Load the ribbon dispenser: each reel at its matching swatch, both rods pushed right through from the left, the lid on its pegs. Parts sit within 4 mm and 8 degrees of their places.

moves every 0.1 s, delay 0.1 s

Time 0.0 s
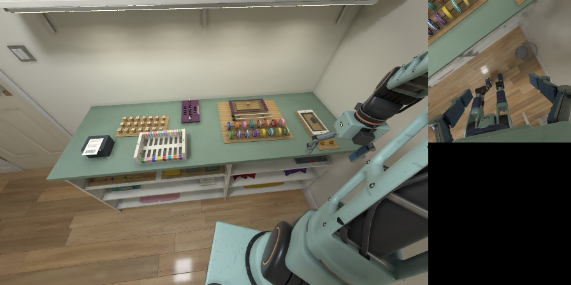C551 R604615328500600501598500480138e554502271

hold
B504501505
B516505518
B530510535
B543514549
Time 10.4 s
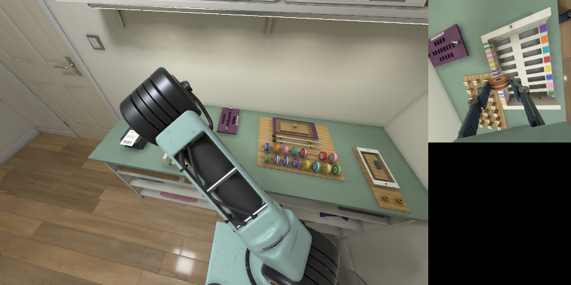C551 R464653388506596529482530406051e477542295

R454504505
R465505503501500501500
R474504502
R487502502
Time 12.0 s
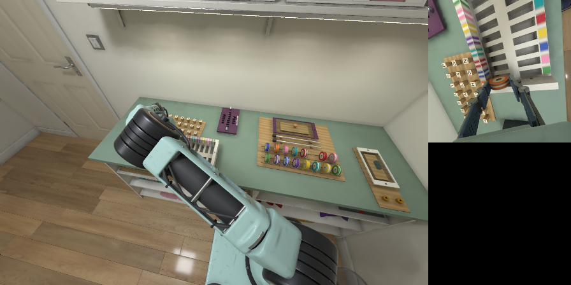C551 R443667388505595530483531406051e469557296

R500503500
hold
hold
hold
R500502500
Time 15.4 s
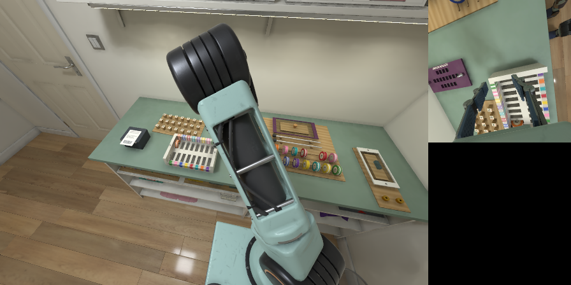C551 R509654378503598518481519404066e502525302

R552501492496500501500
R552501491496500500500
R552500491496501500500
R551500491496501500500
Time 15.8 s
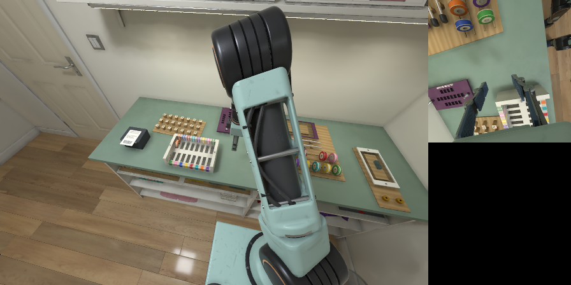C551 R532654375502599513481513403066e515522307

R552500492496501501500
R552501492497500501500
R552501492497500500500
R552501491496500500500
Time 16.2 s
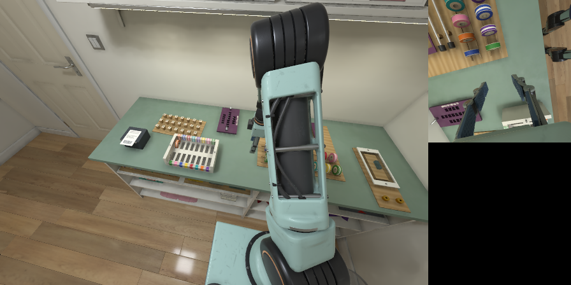C551 R555655371501600508480508402066e528523310

R551502491497501500500
R552504491497501500500
R552507491497500500500
R550511492498500500500
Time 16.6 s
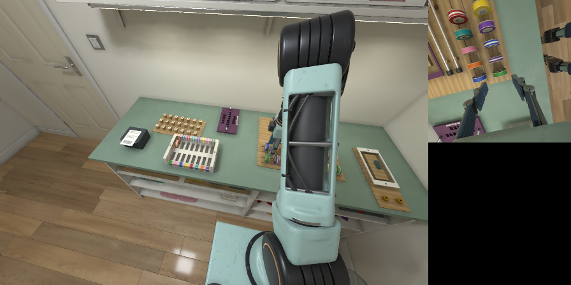C551 R578656368501600503480503402066e541526315

R547515492498500500500
R542517493498500500500
R532516494
R523512496500501500500
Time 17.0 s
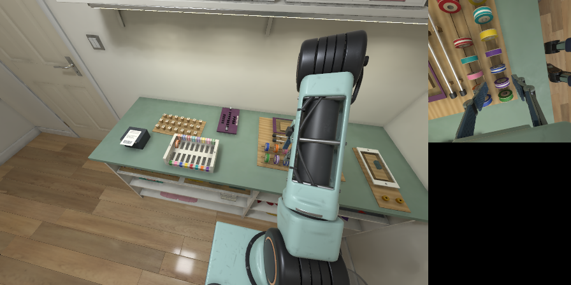C551 R596663365500600500480500402066e552533319

R512506498
hold
hold
hold
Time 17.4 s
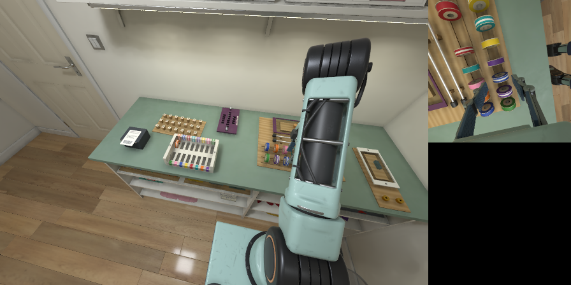C551 R599665364500600500479500402066e555534320

R500510499
R500520498500499500500
R500523498
R500518499
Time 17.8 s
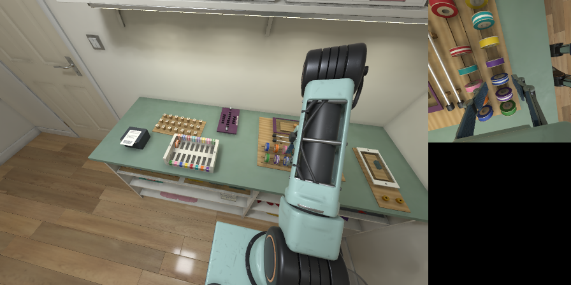C551 R599672364500600500480500402066e556538322

R500512500
R499508500500500500460
R500503500500500500460
R500499500500500500460
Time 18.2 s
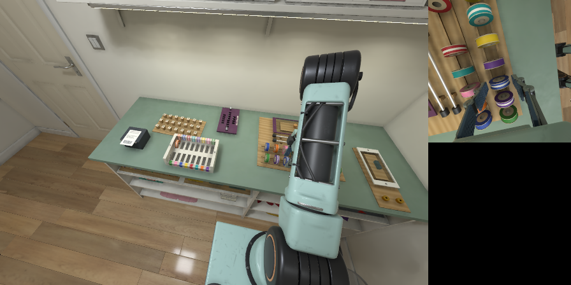C551 R599675364500600500480500402056e557540324

R500499500500500500460
R500500500500500500490
R500500500500500500490
R500500500500500500490
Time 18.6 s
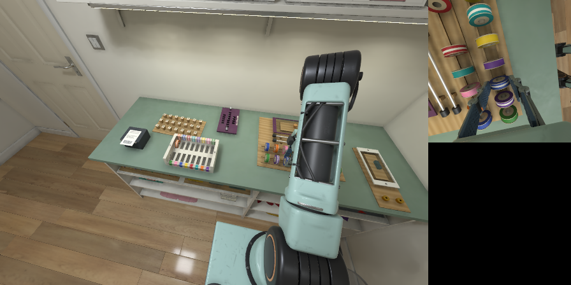C551 R599675364500600500480500402051e557540324

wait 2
R500484500
R499468500
R492456501
R483456503
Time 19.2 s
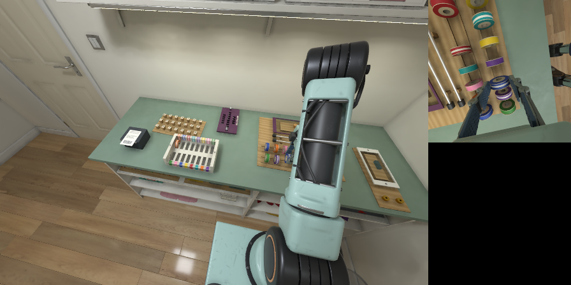C551 R598663364500600501480501402051e554532319

R468467506500500499500
R456480508501500499500
R449491509502500500500
R447497509503499500500
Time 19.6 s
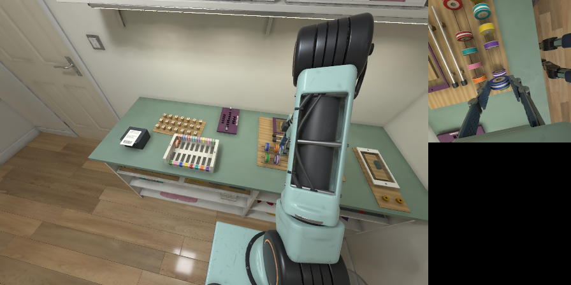C551 R580653367501600503479503402051e542524313

R446500509503499500500
R447500509503500500500
R447500509503500500500
R447500509503500500500e469498493
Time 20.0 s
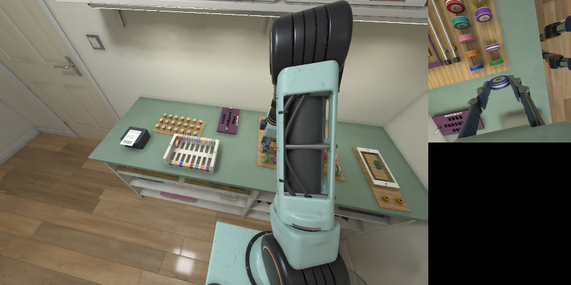C551 R556653370501600508480508402051e529521309

R447500509504499500500
R447501509504499499500
R447500509504500499500
R447500509504500500500
